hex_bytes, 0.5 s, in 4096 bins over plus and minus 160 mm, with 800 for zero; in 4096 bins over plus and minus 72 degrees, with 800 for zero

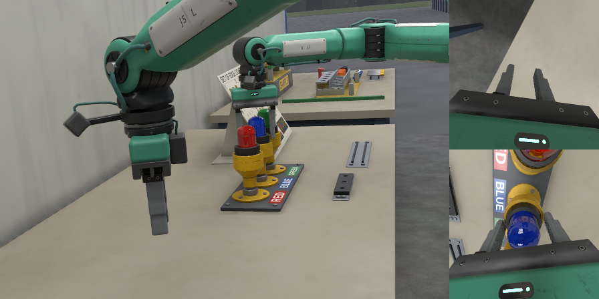R 56 304 1421, 0 100 -1, -100 0 -5, 68. L -109 261 729, 0 100 -1, -9 1 100, 34. Base. Camera 442, -2 23 97, 100 8 0

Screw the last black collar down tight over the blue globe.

7FC7FA7FA8047FB28762D800800800800800800B05800800800
